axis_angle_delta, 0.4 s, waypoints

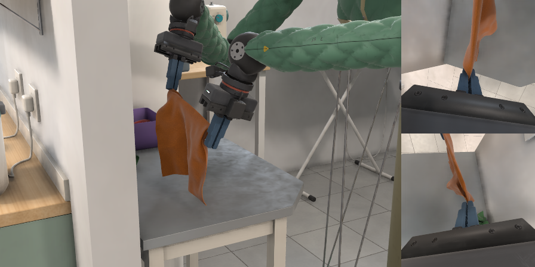R 714 83 256, 30 37 -88, 91 17 38, 2. L 678 299 172, 36 -12 -92, -92 -16 -34, 3. Base. Camera 1019 1442 560, -25 -92 -30, -96 27 -2

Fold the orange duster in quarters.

right position: 0.1 -0.3 0.1; rotation: -0.74 -0.33 -0.59 0.6; gripper: 0.1
left position: 0.0 0.4 -0.5; rotation: 0.84 0.16 0.51 0.3; gripper: 0.5
base: 0.0 0.0 0.0
